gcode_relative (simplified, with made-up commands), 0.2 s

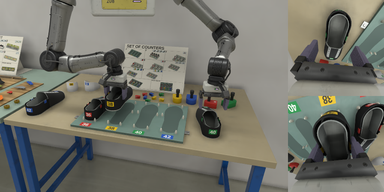R 234 -75 133, 0 0 -100, -48 -88 0, 72. L 413 322 120, 0 1 -100, -35 -94 -1, 94. Base. Camera 1185 -203 538, -89 24 -39, 26 97 2

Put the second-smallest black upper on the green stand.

T1 G91 G1 X-1.1 Y10.8 Z-31.0 A0.0 B0.3 C-0.1 S61.6
T2 G91 G1 X0.2 Y0.4 Z0.1
